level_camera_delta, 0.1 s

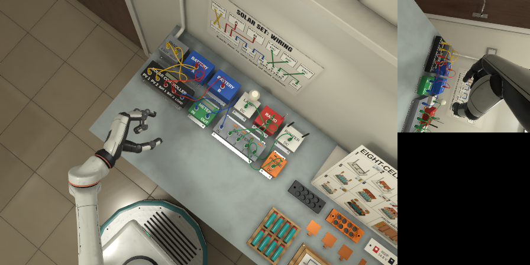R -141 1151 206, 84 50 20, -24 0 97, 45, tips 22 20 176, 21 113 177, 9 62 106, -14 57 94, -30 55 85. Base. Camera 1404, 1 99 16, 100 -1 0

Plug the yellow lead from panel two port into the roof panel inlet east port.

done
